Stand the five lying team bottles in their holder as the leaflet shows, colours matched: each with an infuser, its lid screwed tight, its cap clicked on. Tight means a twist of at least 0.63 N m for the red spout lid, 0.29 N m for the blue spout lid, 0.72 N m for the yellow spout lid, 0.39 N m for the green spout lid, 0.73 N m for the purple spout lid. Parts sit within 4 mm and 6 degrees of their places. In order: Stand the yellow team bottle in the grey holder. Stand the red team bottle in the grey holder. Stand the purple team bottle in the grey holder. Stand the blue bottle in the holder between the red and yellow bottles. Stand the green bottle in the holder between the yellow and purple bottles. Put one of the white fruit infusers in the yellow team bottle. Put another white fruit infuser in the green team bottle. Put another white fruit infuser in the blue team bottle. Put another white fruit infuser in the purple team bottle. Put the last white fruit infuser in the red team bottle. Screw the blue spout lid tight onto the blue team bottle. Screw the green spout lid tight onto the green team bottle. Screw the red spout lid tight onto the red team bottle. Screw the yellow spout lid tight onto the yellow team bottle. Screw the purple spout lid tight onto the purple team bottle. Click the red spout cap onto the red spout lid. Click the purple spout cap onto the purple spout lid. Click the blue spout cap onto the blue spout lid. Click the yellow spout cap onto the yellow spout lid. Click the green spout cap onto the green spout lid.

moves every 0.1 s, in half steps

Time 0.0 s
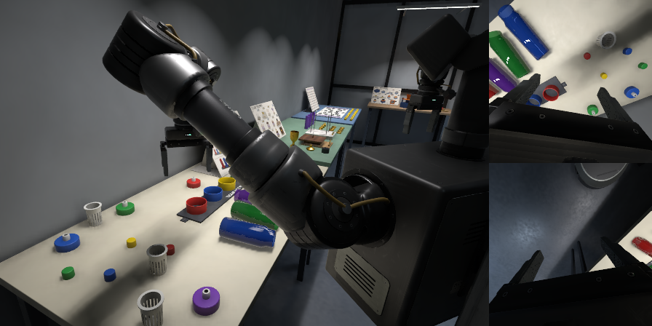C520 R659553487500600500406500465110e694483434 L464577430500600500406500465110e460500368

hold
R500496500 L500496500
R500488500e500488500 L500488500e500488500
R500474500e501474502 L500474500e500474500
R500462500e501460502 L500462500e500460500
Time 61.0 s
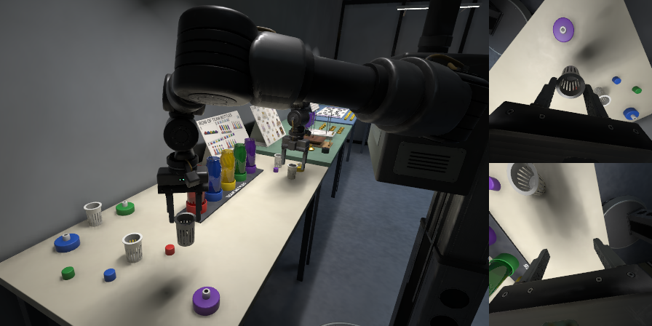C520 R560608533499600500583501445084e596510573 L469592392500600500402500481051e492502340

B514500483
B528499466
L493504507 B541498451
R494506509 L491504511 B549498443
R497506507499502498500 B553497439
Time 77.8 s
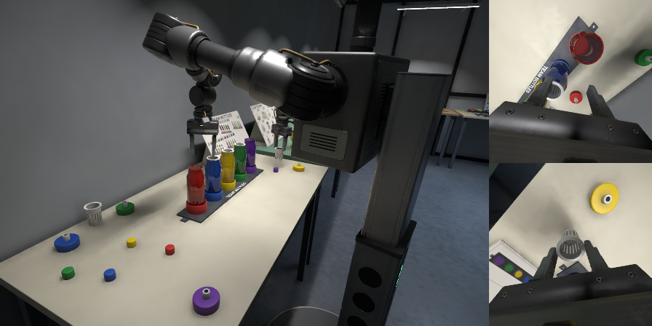C520 R555608606500600500562500421052e606509593 L463584491500600500400500497066e449489436

L411500396500476500500
L411510399500476500500e469506395
L413516403500476500500
R500500500 L414522401498478501500
L414528397498476501500
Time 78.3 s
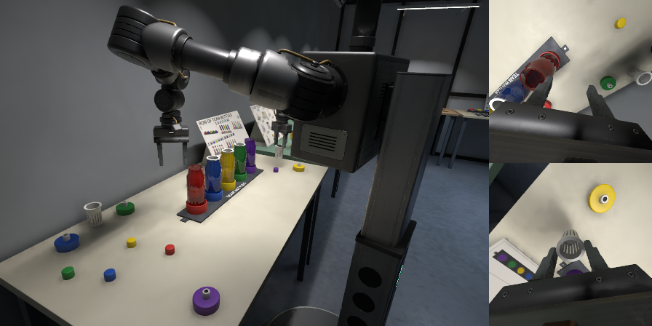C520 R554606606500600499562499421052e606508593 L441587466500600500403500477066e441492410

L414530397500476500500
L412532398500476500500e495522417
L413532400500476500500e499520427
L414530401498478501500e501524433
L416530403498478501500e501542436
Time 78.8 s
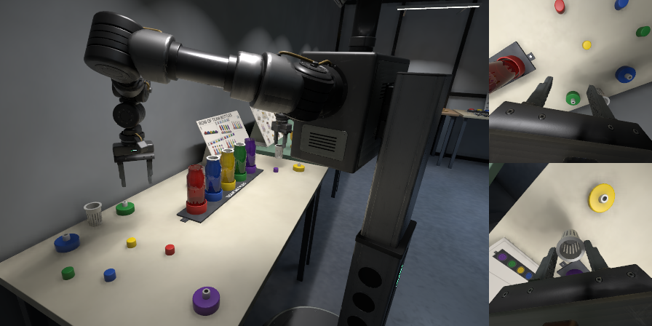C520 R554606606500600500562499421052e606508593 L419594441500600500410500457066e440498390

L414530401498476501500e502538444
L422526408500478500500e504524460
L435518423501482502500
L461508456
L487502485
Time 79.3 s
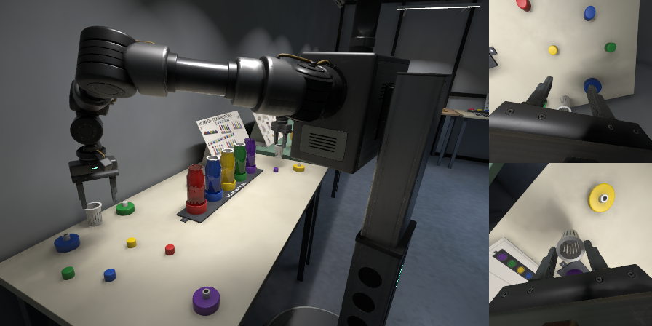C520 R554606605500600500562499422052e606508593 L402600421500600501418501443066e440505380

L499498498498500501500
hold
hold
B502500495
B506500481
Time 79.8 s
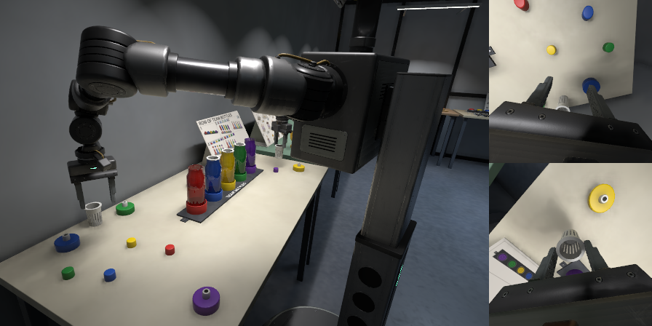C520 R555606606500600500562500421052e607508593 L401600421500600500417500444066e440505381

R501500502 L499500506 B511500463
R503504505 B514499450
R505506507 B515499448
B513499457
B508500474
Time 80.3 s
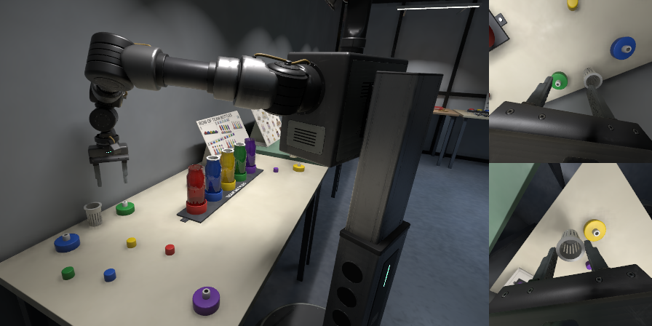C520 R578607615500600499548499412052e627508592 L396600458500600499409500458066e428505411

hold
R494492492 L499500488
R495496496502500499500
R498500501
hold
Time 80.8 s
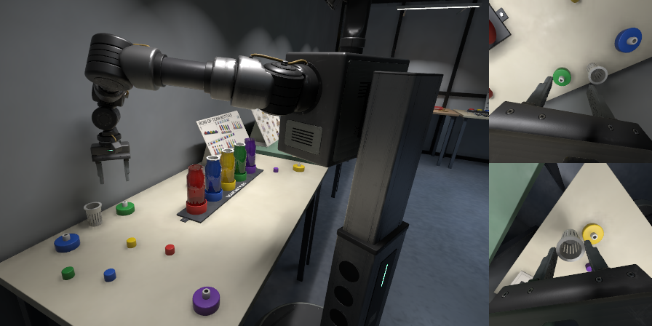C520 R579606614501600500547500412052e629508592 L396600460500600500409500459066e427505413

hold
hold
hold
hold
hold
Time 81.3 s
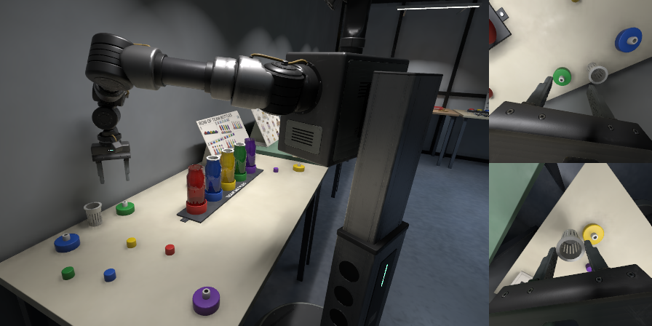C520 R580606614500600500547500412052e629508592 L396600460500600500409500459066e427505413

hold
R491470494 L488508494500502500504
R475440486 L470518482500504500500e498524504
R446426472 L443538465500506500500
R419430459 L422554453500508500500e494552519
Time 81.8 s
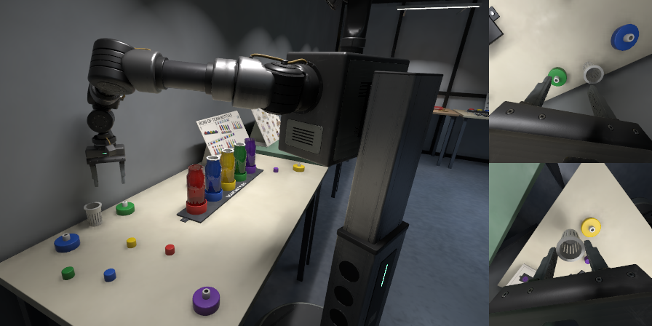C520 R575597612500600500547500412052e627503592 L390603457500600500408500461070e426509414

R401436451 L428562458500510500500e501554529
R396440447e416458489 L447558471
R397442446e410446481 L472536485
R400442446e406450476 L491512494500502503500
R397442446e407454470
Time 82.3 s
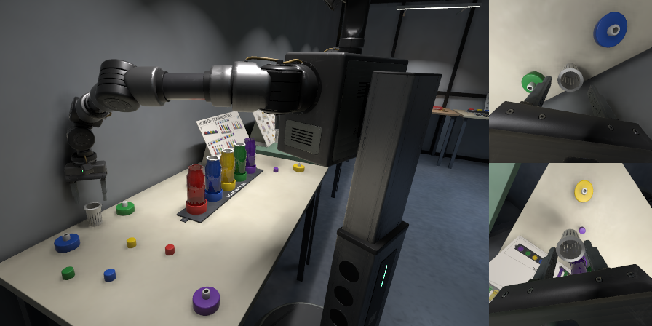C520 R549582599501600500547500412052e606492589 L379614450500600500406500466070e426518420

R394448445e402456462
R392454445e401458455
R390462443e402472452
R392468445e401484448 L500500500
R398478447
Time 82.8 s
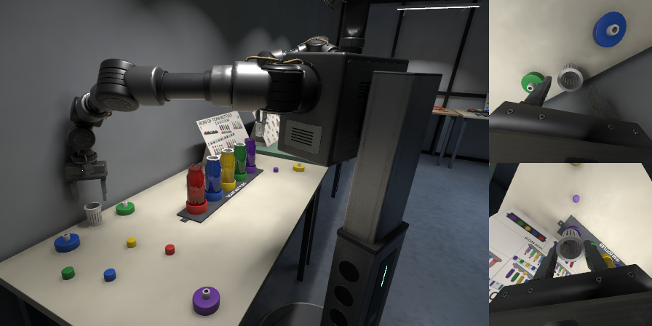C520 R522571586501600500547499412052e580484578 L379614450499600500406499466070e426518420

R430498464
R464518481
R490520497501500502500
hold
hold
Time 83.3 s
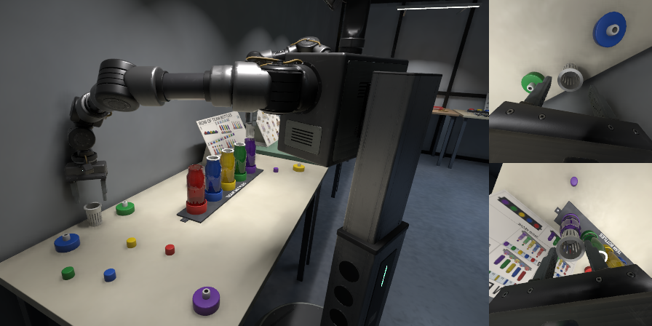C520 R512572581500600500547500412052e571486573 L379614451499600499406499466070e426518420

hold
hold
hold
R500512500
R503526500
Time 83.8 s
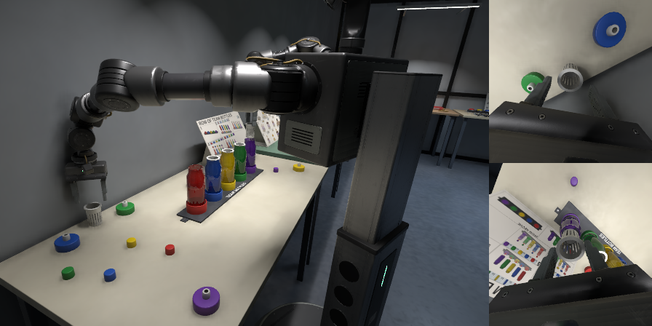C520 R512573581500600500547500412052e571486573 L379614450500600500406499466070e426518420

R503544500
R501554502
R500562500
R500560500
R500548500
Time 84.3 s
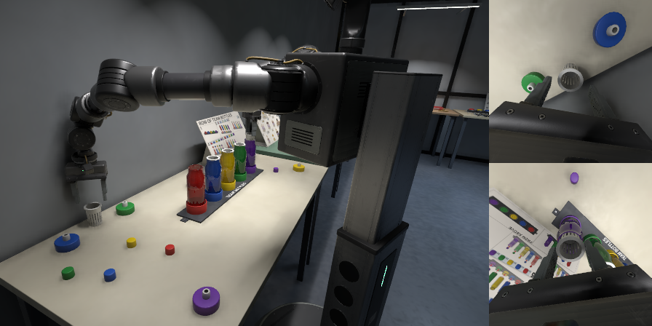C520 R512586581501600500547500412052e570495575 L379614450500600500406499466070e426518420

R500532500
R500516500
hold
hold
hold
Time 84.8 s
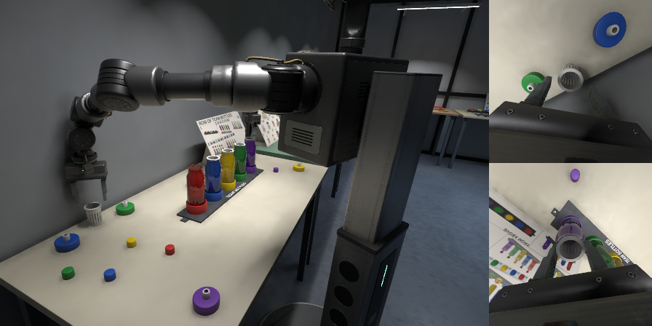C520 R512591581500600500547500412052e569498575 L379614450500600500406499466070e426518420

R502500499500500500514 L500512500
L500524500
R500500500 L502530499502500499500
L500526500502500499472
L500516500
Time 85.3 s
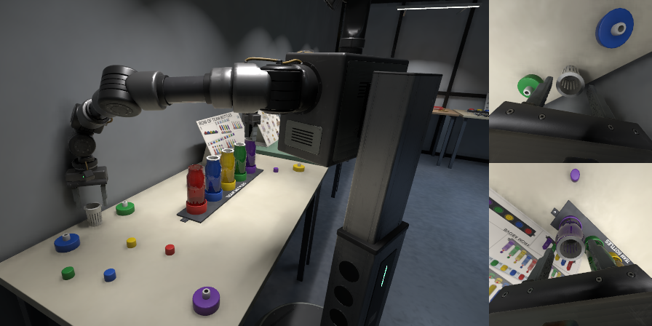C520 R512591581500600500547500412066e569498575 L379620450500600500406500466059e427521421

hold
hold
R500494497 L502494499
R503474480500504507500e521476509 L508466501
R506452457500508514500 L522436506500502500500
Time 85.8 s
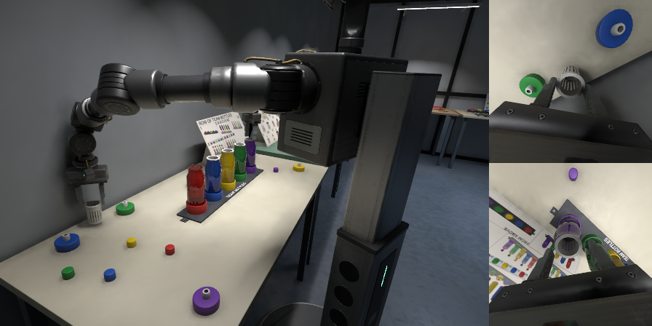C520 R512588579498600501545502411066e571497576 L380616451500600500406500466052e426520420

R512446420500512527500 L559420517500504500500
R515454393498516536500 L594420528500506500500
R512472383498520541500 L612424536500508500500
R501488381496520542500e530512518 L614428539499510498500e507456465
R490510384495518541500e499526506 L611430538498510497500e506458481
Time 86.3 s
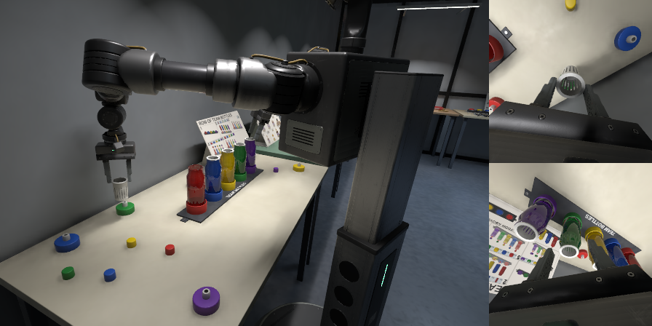C520 R514580552466594503529513405066e584494583 L404597458499600500404499472052e427508407

R480528386495518541500 L610432537499510496500e507446495
R474546388492518540500 L612430536500508497500e507442507
R471556391490516541500 L614428536499508498500e510434520
R470562389489516543500 L616428538499508498500e511440532
R471560395490516541500 L610432537499510498500e514432537
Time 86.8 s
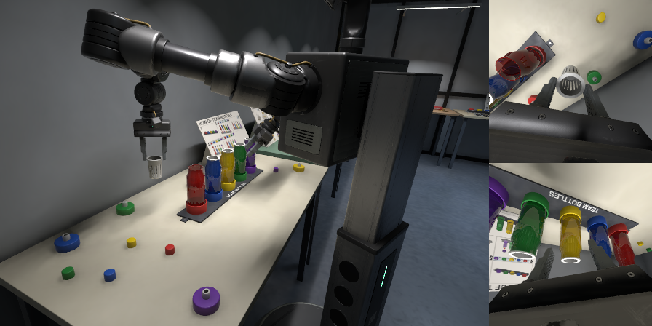C520 R507592525437577504509513401066e571512579 L431579467499600501402499479052e429494408

R476546419492512533500 L587446529e514442534
R484532443495506523500 L560462518498504497500
R488524459497504517500 L544474513498504497500
R489522464496504515500 L539476514
R489522461494504516500 L541476512500504500500
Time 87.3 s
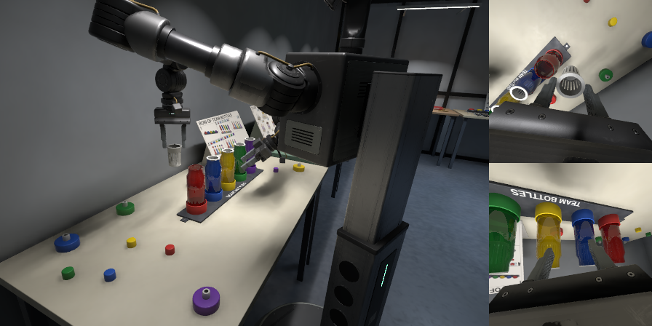C520 R502600511424564505501509400066e566535573 L445571471500600500401500483052e431484415

R490520463495504513500e544590500 L539478514
R488514469497502512500e528560495 L535486512
R483508480497502512500e501522492 L530494511499502498500
R478506486497504512500e472496481 L526498509
R476504490497504512500e449482470 L526498509502502499500
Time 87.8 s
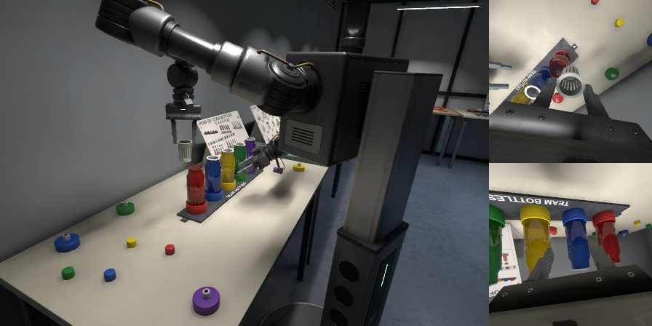C520 R499604505418557506497506400066e570548571 L453568474500600500401500485052e433481419

R475506489498502511500e444486464 L526498509502502499500
R477506489498502511500e452500461 L527498507500504500500
R478508486497502512500e464516460 L529498509
R475508489495504513500e479532464 L527504510500502500500
R455504493493504517500e502552472 L521522509
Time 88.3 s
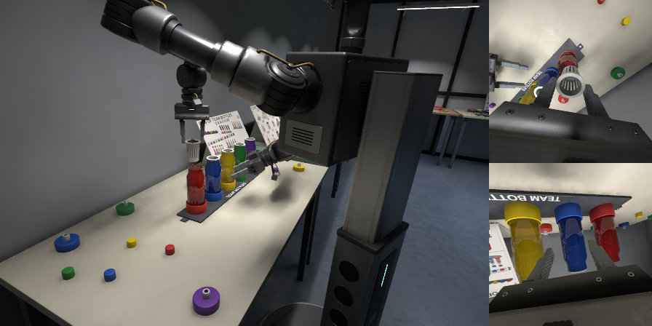C520 R493606502413549506494503400066e560549562 L460568476500600500401500487052e434479424

R446502497494504519500e519560482 L515534504
R462502502e516538491 L507524503
L503508500
hold
hold
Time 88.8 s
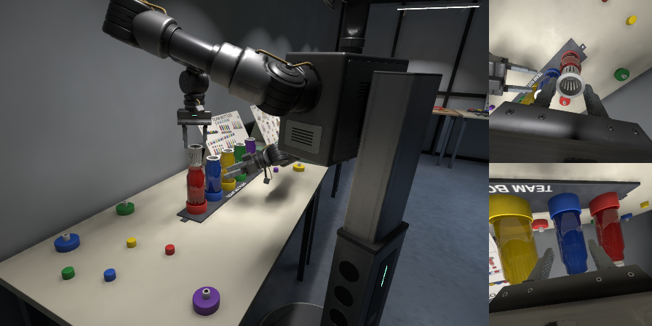C520 R487606502410543506493500400066e563557560 L461572477500600500401500487052e433482427

L500512500
L498526501
L500544500
L501554502
L503560500500502500500
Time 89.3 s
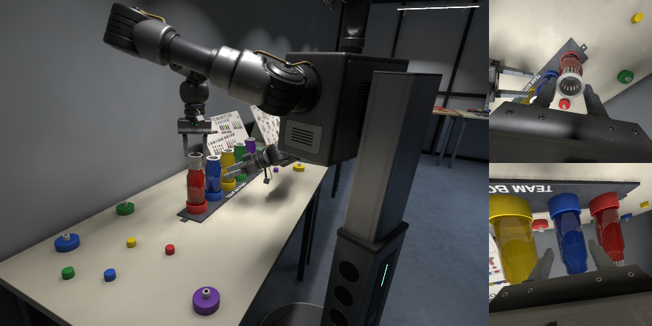C520 R487606502410543506493500400066e563557560 L461582477500600500401500487052e432487429

L500558500e493536517
L500546500e495526513
L502532499
L502516499
hold
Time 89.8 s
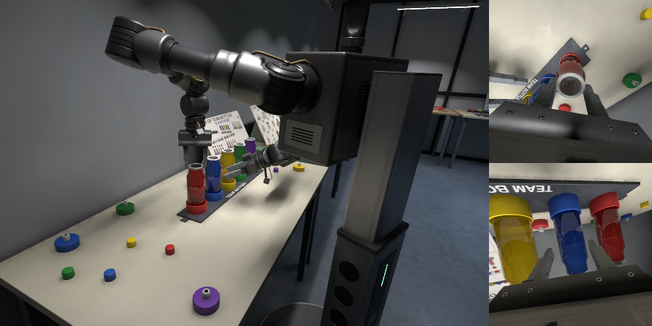C520 R487606502410543506493500400066e563557560 L461591477500600500401500488052e430494433

hold
hold
L500500500500500500514
hold
hold
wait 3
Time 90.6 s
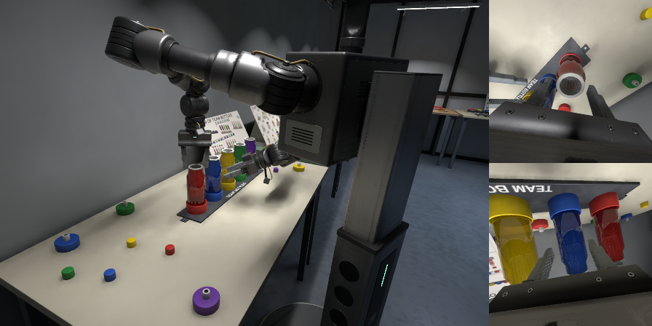C520 R487606502410543506493500400066e563557560 L461591477500600500401500488066e430494432

L491486494
L474464484500498500500
L447452464500496500513
L420460444500494500500
L402476432500494500500e497500386
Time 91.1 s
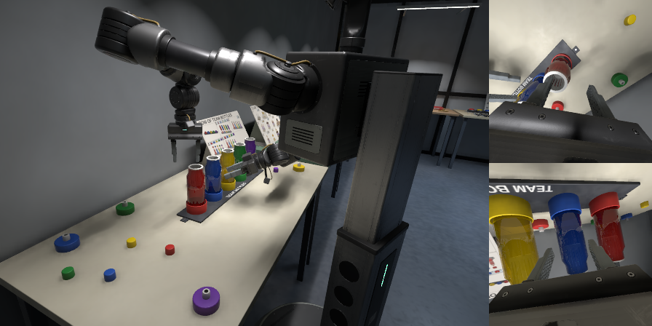C520 R487606502410542506493500400066e563557560 L452583471500600500401500486067e429491419

L395490430500492500500e501512396
L398506430500492500500e505518410
L401522433498492501500e503530422
L403538437498494501500e502536442
L405552436498494501500e502540452
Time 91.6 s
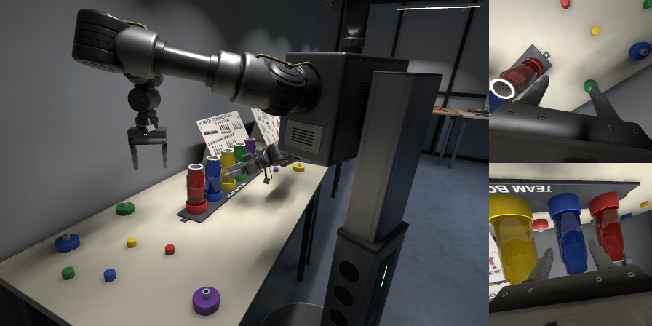C520 R487606502410543506493500400066e563557560 L426586454501600500402501480079e430496397

L403560434500494503500e502540462
L405564436500492503500e501542470
L403564437500492503500e499544478
L403564437500492503500e499542491
L403562437500494503500e496542498
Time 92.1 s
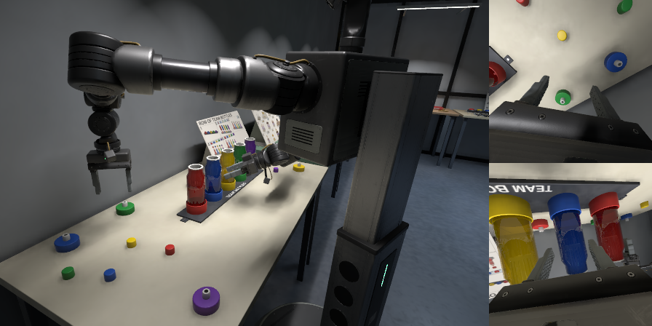C520 R487606502410543506493500400066e563557560 L402601438501600500404501474079e430507390

L403562437500494503500e494550509
L403560437501494502500
L403562437498492501500
L416558447500494503500
L442558463500496503500
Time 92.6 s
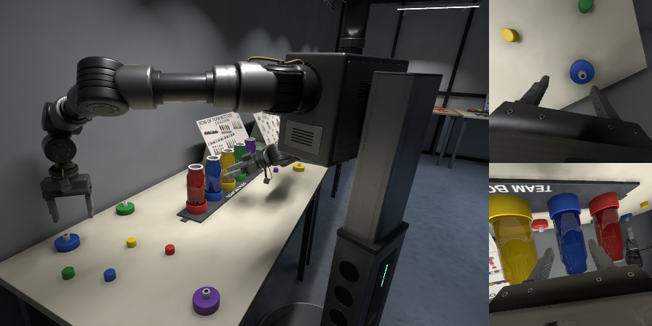C520 R487606502410543506493500400066e563557560 L378616422501600500405501468079e428518398

L468546479
L487524495
hold
hold
L501500502
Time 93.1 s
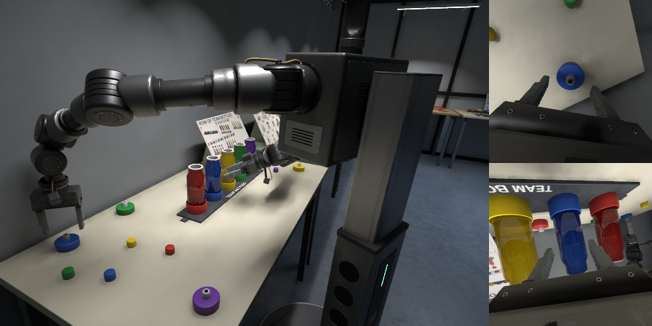C520 R487606502410543506493500400066e563557560 L374622419500600500406500467079e427523403

L500502500
L500514500
L500528500
L501544502
L500552500
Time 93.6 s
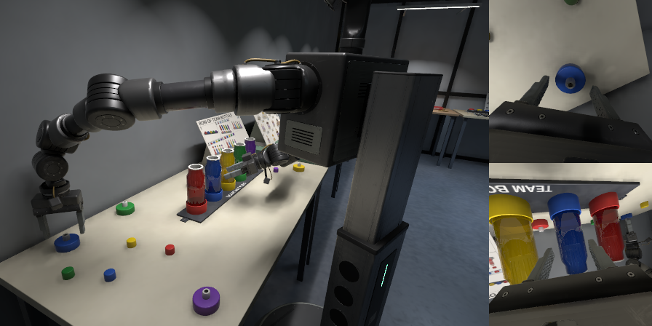C520 R487606502410543506493500400066e563557560 L374627419500600500406500467079e427527405

L501548502
L500536500500500500466
L500520500
hold
hold
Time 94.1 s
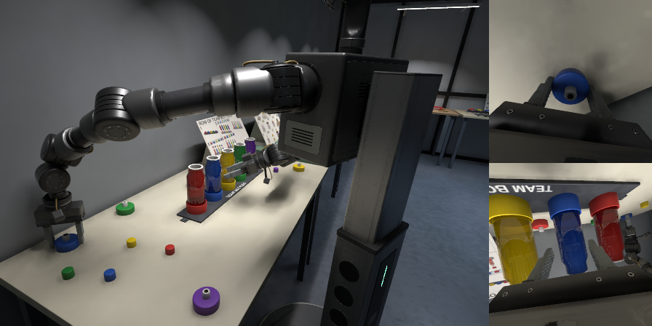C520 R487606502410543506493500400066e563557560 L374635420500600500405500467063e428533409

R496502501498500501518 L501494502
R471512501e515524497 L507466507
R447524501500502500500e517534490 L519436516
R437530505e508528484 L547424538500498500500
R437530505500500500500e496518481 L574426562
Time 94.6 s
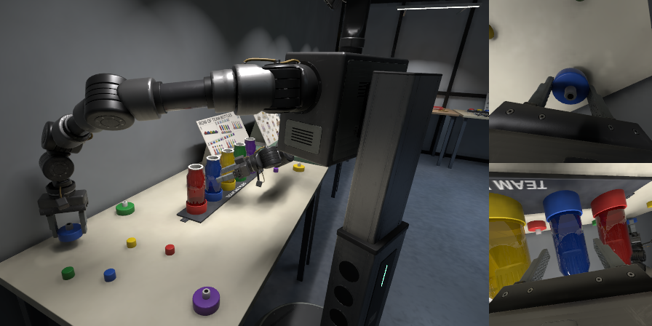C520 R478610502410542507492500400084e565562558 L378625423500600500406500467062e428524401

R449526505e493512483 L589432576500498500500
R464518504 L593434578
R480508502 L594434580500498497500
R493502500 L594434580
L594434580499498498500
